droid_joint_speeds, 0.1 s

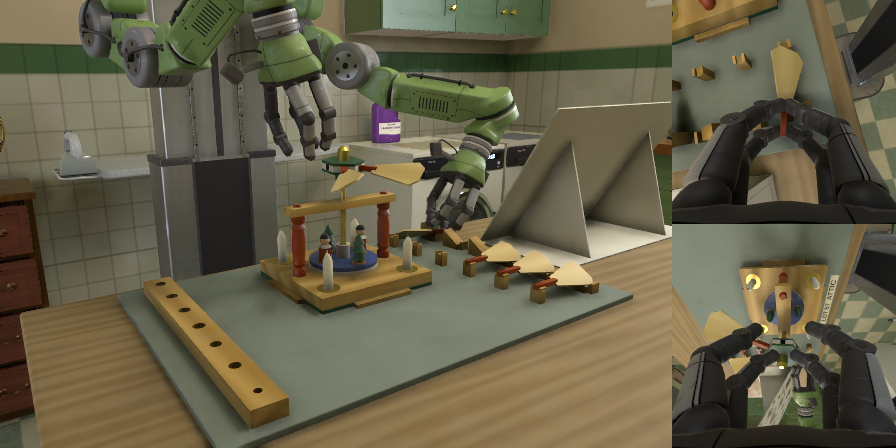R joints -11 -29 88 59 133 152 -45, 442 -58 226, 0 26 -96, -100 0 0, 47, tips 18 -31 146, 18 32 147, -18 15 147, -18 -14 147. L joints 36 -34 86 28 69 -123 -10, 370 272 42, 0 -53 -85, -96 23 -15, 0, tips 18 6 145, 18 -5 145, -18 -10 146, -18 8 147. Torso joints 821. Base. Camera 1112 -437 309, -82 52 -25, 54 84 -1

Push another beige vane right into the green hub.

[0.00, -0.01, 0.00, 0.00, 0.00, 0.00, 0.00, 0.63, 0.000, 0.000, 0.000, 0.000, 0.000, 0.000, 0.000, 0.000, 0.000, 0.000, 0.000, 0.000, 0.01, -0.11, 0.19, 0.00, 0.08, -0.12, 0.10, 1.00, 0.000, 0.048, 0.021, 0.000, -0.062, 0.027, 0.000, -0.052, 0.028, 0.000, 0.053, 0.028, 0.000, 0.000, 0.000, 0.00]
